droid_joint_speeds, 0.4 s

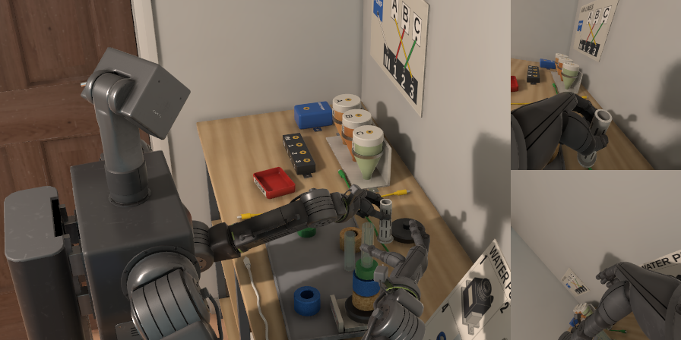R joints 18 29 -12 117 -88 42 -139, 488 -63 1164, -13 99 1, 98 13 15, 81, tips 13 -10 103, 18 89 104, 3 90 105, -11 90 102, -24 88 86. L joints 16 17 -12 100 -21 -60 112, 634 270 965, 81 -26 -53, -31 -95 0, 21, tips 13 -24 104, 20 -56 105, 6 -58 105, -8 -34 48, -18 -34 43. Torso joints 779. Camera -10 -1100 2014, 21 83 -52, 96 -27 -5

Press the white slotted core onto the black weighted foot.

[0.00, 0.00, 0.00, 0.00, 0.00, 0.00, 0.01, 0.00, 0.000, 0.000, 0.000, 0.000, 0.000, 0.000, 0.000, 0.000, 0.000, 0.000, 0.000, 0.000, 0.000, 0.000, 0.000, 0.49, 0.19, -0.06, -1.01, 0.46, 0.71, -0.22, 0.93, 0.000, 0.000, 0.000, 0.000, 0.000, 0.000, 0.000, 0.000, 0.000, -0.002, -0.002, -0.002, -0.001, -0.002, 0.000, -0.001]
